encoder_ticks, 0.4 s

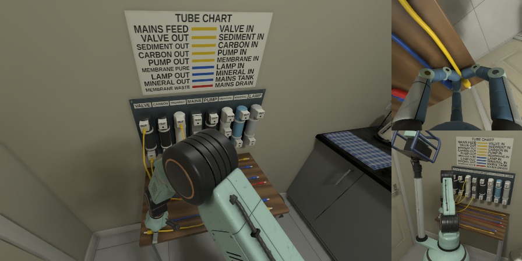R joints -37 42 107 12 23 -94, 345 332 806, -6 16 -99, -48 86 16, 1, tips 0 0 130, 11 11 132, -8 4 130. Torso joints 281. Base. Head -8 36. Camera 59 197 1547, 80 -11 -59, -14 -99 0
1628,2520,3270,2184,2306,984,1,0,0,130,11,11,132,-8,4,130,281,0,0,2048,1956,2457

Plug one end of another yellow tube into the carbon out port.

1582,2472,3261,2146,2359,1067,26,0,22,108,-19,-11,97,18,-11,99,281,0,0,2048,1957,2458
